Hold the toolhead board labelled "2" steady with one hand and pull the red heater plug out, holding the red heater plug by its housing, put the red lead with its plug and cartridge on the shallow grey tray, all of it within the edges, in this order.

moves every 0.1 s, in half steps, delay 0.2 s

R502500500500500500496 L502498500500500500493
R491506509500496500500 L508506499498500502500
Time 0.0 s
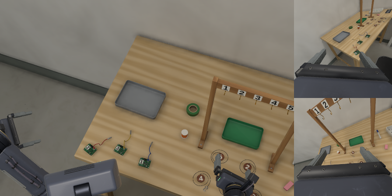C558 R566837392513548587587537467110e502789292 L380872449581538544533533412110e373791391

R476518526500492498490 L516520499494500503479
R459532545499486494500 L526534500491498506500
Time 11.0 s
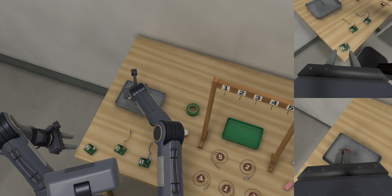C558 R474917518484580558597500526004e512835419 L413908448563574523534500406040e379792403

R497536496500500500500
R499522496
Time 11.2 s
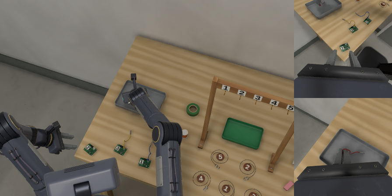C558 R473924518484580558597500526004e510839420 L413908448563574523534500406040e379792403

R500510498
hold
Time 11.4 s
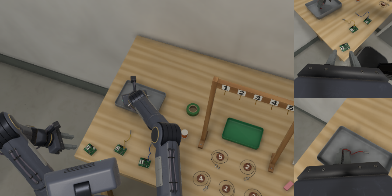C558 R473926518484580558597500526004e510841421 L413908448563574523534500406040e379792403

hold
R501498496
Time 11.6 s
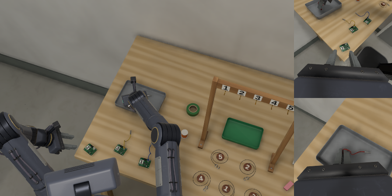C558 R473927518485580558597500526004e510842421 L413908448563574523534500406040e379792403

hold
hold
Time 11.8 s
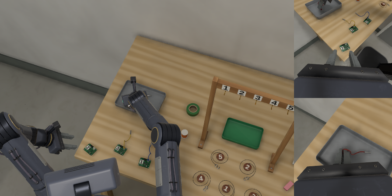C558 R473927518485580558597500525004e510841421 L413908448563574523534500406040e379792403

hold
R500498498500500500510
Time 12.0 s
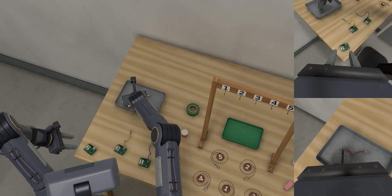C558 R473927518485580558597500526004e510841421 L413908448563574523534500406040e379792403

hold
hold
